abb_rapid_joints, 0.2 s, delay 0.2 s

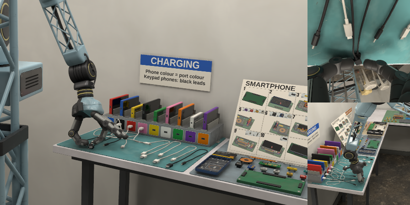R joints -10 59 -23 110 9 32 83, 554 -159 18, -33 -23 -92, -8 -96 27, 18, tips 0 -22 158, 30 125 157, 0 20 160, -30 125 157. Torso joints 645. Camera -938 -542 495, 97 10 -20, 12 -99 5
MoveAbsJ [-9.9,59.3,-23.3,109.7,9.0,32.4,83.1], vmax, fine, tool0;
g_MoveTo 18.3;
Set_thumb [0.0,-21.9,157.5];
Set_index [30.3,124.6,157.0];
Set_middle [0.0,19.7,160.3];
Set_ring [-30.3,124.6,156.9];
Set_torso [644.6];

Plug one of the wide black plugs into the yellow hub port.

MoveAbsJ [-3.9,61.9,-19.8,101.4,7.9,46.6,78.7], vmax, fine, tool0;
g_MoveTo 18.6;
Set_thumb [0.0,-21.4,158.1];
Set_index [30.3,124.6,157.6];
Set_middle [0.0,20.1,160.2];
Set_ring [-30.3,124.1,157.2];
